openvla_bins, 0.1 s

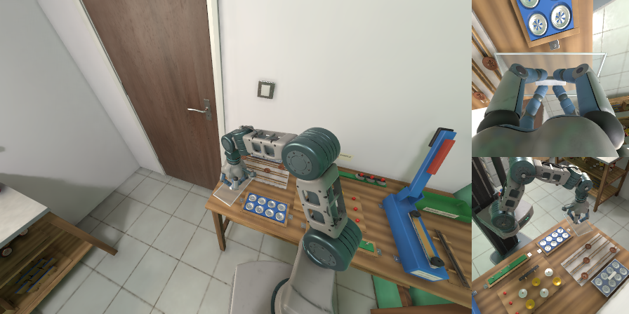R -8 127 763, 0 72 70, -99 11 -11, 22, tips 0 -21 156, 21 0 157, 0 20 157, -20 0 157. Base. Camera 716, 0 -72 -70

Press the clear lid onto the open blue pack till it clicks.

134 130 125 129 138 138 10 128 129 127 127 128 127 128 126 127 130 128 127 128 128 128
